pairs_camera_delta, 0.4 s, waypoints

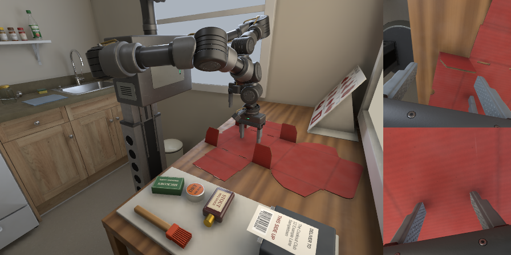R 261 46 852, 11 88 47, -70 -26 66, 70. L 242 -105 976, 3 92 39, 70 26 -67, 90. Base. Camera 431, -5 -91 -42

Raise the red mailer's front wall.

R: position x=+6 y=+16 z=+0 rotation rx=+0.0 ry=+0.0 rz=-0.1 | L: position x=+0 y=+0 z=+0 | base forward=+0 left=+0 turn_left=+0.0
